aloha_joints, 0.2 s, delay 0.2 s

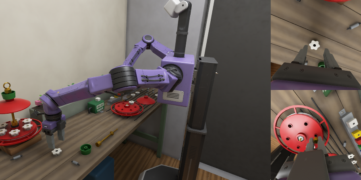R joints 120 20 52 113 -52 -66 46, 408 -52 895, 0 0 -100, 77 -64 0, 16. L joints 118 63 35 75 -47 -78 -157, 519 519 867, 0 0 -100, 0 -100 0, 54. Torso joints 741. Base. Camera -5 1071 1381, 26 -91 -33, -95 -30 5
[2.054, 1.107, 0.619, 1.308, -0.820, -1.359, -2.742, 0.57, 2.096, 0.348, 0.903, 1.979, -0.916, -1.156, 0.801, 0.17, 0.741, 0.000, 0.000, 0.000]

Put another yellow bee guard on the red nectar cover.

[2.053, 1.108, 0.619, 1.307, -0.821, -1.356, -2.743, 0.57, 2.024, 0.322, 0.870, 1.957, -1.012, -1.095, 0.817, 0.00, 0.742, 0.000, 0.000, 0.000]
